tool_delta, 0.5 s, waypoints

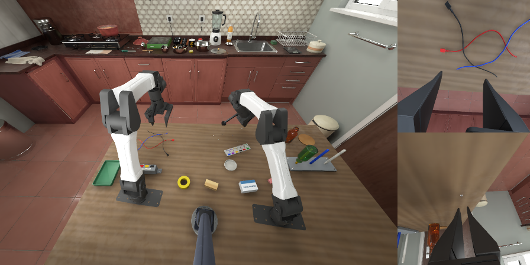R 291 610 596, 60 78 16, -27 1 96, 13. L -217 522 515, 0 100 -1, -99 0 13, 75. Camera 643, 0 75 66, 100 0 0

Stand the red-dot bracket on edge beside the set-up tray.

R518502510504500503500
